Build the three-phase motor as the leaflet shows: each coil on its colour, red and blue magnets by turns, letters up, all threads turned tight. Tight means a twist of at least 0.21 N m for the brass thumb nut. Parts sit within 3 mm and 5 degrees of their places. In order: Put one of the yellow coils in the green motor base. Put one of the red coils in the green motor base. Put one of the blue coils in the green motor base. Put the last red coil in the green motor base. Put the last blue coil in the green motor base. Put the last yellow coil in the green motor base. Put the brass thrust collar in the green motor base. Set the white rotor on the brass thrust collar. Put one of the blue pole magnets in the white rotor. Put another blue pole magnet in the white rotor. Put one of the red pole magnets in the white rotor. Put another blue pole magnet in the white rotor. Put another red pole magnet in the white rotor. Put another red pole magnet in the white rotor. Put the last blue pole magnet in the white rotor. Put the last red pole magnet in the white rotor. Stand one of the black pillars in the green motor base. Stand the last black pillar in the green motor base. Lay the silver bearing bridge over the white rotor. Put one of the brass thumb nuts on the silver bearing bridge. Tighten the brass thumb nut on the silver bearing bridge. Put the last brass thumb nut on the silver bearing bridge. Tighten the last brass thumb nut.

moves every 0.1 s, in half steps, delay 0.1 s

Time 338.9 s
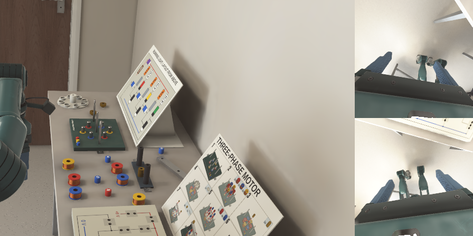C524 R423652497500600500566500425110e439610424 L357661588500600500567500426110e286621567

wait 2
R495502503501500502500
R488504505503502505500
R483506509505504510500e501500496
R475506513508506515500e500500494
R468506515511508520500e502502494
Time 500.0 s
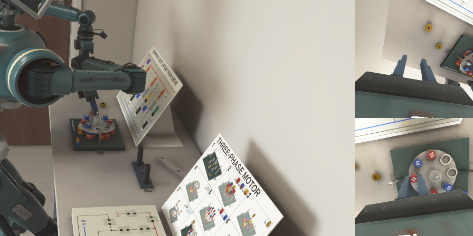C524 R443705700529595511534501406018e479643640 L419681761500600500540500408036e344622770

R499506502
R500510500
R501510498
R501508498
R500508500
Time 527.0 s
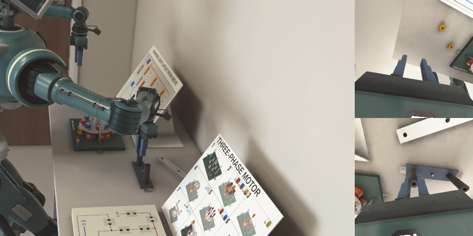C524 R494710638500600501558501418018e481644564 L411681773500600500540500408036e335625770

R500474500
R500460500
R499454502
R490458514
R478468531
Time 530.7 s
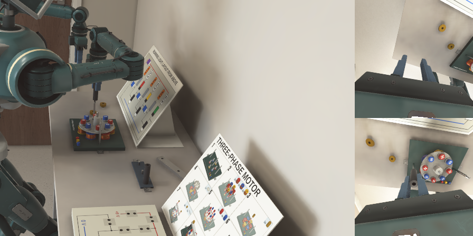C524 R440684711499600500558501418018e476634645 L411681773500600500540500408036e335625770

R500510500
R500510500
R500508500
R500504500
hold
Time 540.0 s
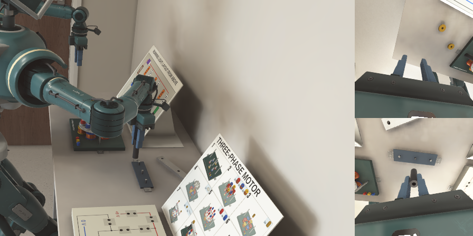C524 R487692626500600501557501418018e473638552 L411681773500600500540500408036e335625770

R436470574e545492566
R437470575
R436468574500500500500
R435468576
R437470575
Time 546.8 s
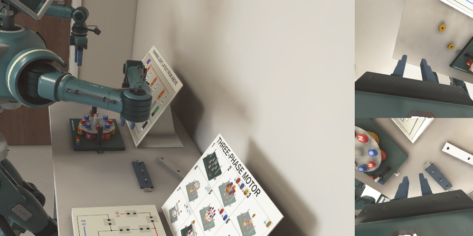C524 R482694652499600501597501477028e486640575 L411681773500600500540500408036e335625770

R568520470501464498500
R569520471501464498500
R568522470500462500500
R568522470500462500500
R567520472500464500500
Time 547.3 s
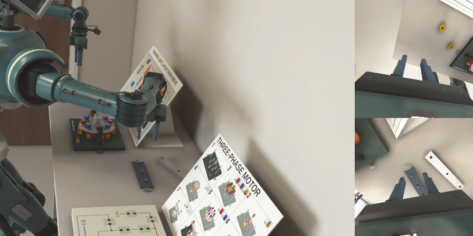C524 R501699644499600501599501510046e484641570 L411681773500600500540500408036e335625770

R569520473501464498500
R569520471501462498500
R568522468500462500500
R568522470500464500500
R564520476501466498500
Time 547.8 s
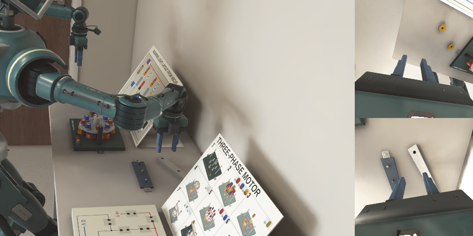C524 R519705637499600501590501543046e484643571 L411681773500600500540500408036e335625770

R550522480501470498500
R533526487500476500500
R517526493500484500500e502504507
R505522497501490498500e501500502
R500512500
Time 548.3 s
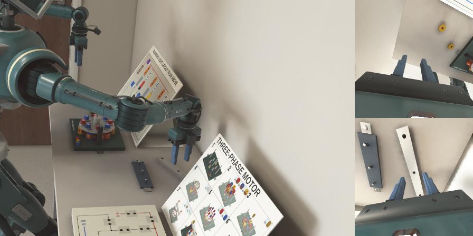C524 R529712633499600501579500562046e485644573 L411681773500600500540500408036e335625770

hold
hold
hold
R504508493
R510518486500502500500
R513532485
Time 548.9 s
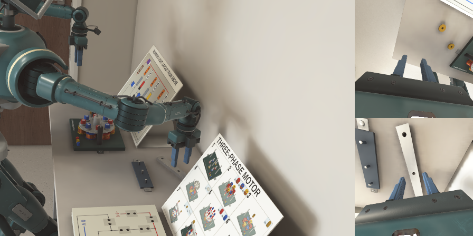C524 R530714632500600501578499562046e485645573 L411681773500600500540500408036e335625770

R510540488
R506534494
R503524497
R500512500
hold
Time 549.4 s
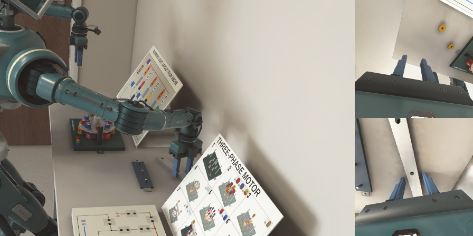C524 R532722630500600501579499562046e485648574 L411681773500600500540500408036e335625770

hold
R500500500500500500460
R500500500500500500460
R500500500500500500460
R500500500500500500464
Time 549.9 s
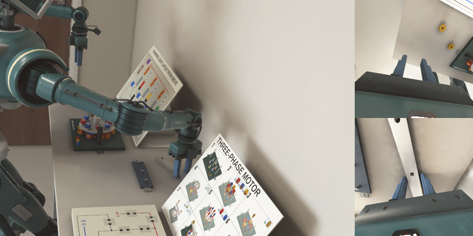C524 R532722630500600501579499562028e485648573 L411681773500600500540500408036e335625770

hold
hold
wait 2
R500486500500502500500
R498470499
R483462501500504500500
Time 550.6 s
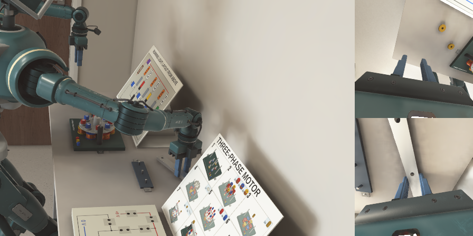C524 R532719630500600501579499561027e485647573 L411681773500600500540500408036e335625770

R464464502500506500500
R437466502500508500500
R411468504499510502500
R399468515499510502500
R399468530500510500500e491484481
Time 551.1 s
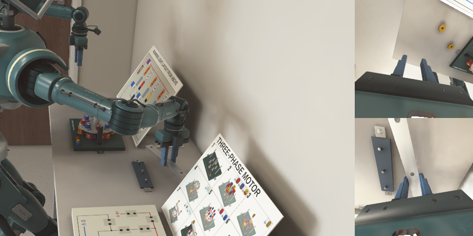C524 R513710631500600501584500555027e481644564 L411681773500600500540500408036e335625770

R406468547500512500500
R413468559499512502500
R416468569501510502500
R420468572502510501500
R421470574500512500500
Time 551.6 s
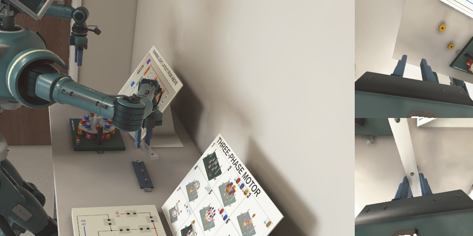C524 R490702646500600501589499546027e484642571 L411681773500600500540500408036e335625770

R422470572500512500500e527490571
R422470572500510500500e525488577
R422468572502510501500e521490584
R422470572501510502500e516490593
R424468573500512500500e512484598
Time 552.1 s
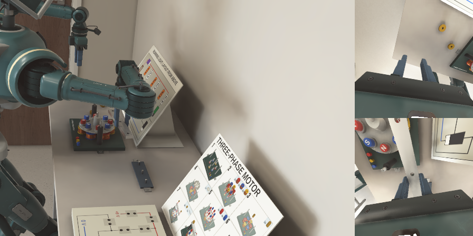C524 R468694665500600501593500537027e490640593 L411681773500600500540500408036e335625770

R424470573500512500500
R427470570502510501500
R436474558502508501500
R448482547502508501500
R467498532
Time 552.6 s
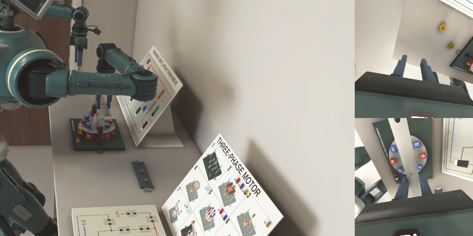C524 R450687682500600501596500528027e489637617 L411681773500600500540500408036e335625770

R482514518500504500500
R492524506
R498522501
R500514500
hold
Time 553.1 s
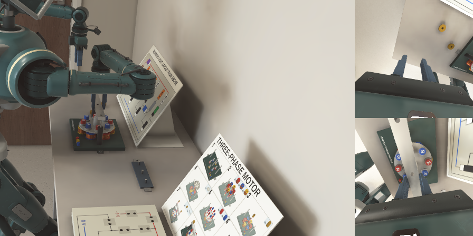C524 R447692684500600501597500526027e488639620 L411681773500600500540500408036e335625770

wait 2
R501500498
R502502499
R502504499
R501504498
R500504500
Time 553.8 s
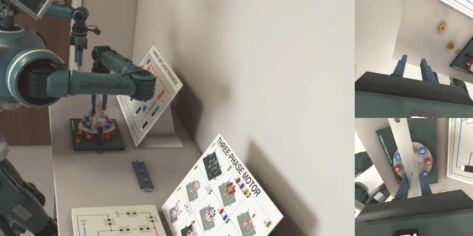C524 R448693684500600501597500526027e488640620 L411681773500600500540500408036e335625770

R500506500502500501500
R500508500
R500508500
R498506499
hold
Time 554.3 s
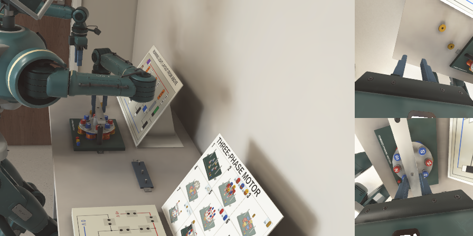C524 R448695684499600502597500526027e488641619 L411681773500600500540500408036e335625770

R500500500
hold
hold
R500508500
R498518499
R498522499
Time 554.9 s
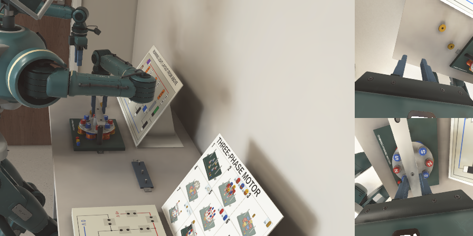C524 R448697684499600502597500526027e488642619 L411681773500600500540500408036e335625770

R500518500e500500500
R500514500e500498500
R500508500e500502500
R500504500
hold
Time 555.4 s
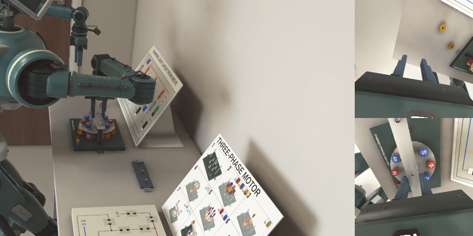C524 R447700684499600502597500526027e488643619 L411681773500600500540500408036e335626770

hold
hold
R500498500
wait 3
R500500500500500500510 L500486500
R500498500500500500509 L497472503
R500490500 L489472515
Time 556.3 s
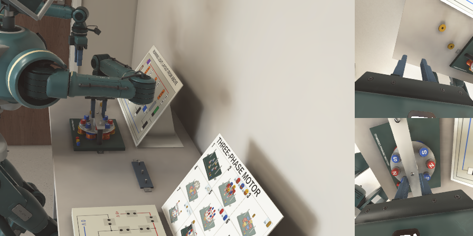C524 R448700684499600502597500526034e488643619 L411679773500600500540500408036e335625770

R500478500500504500500 L477482533
R499460504500510500500 L459494559
R499448510500518500500 L447500578
R495460530498522499500 L441504583
R490480553498522499500 L448506576
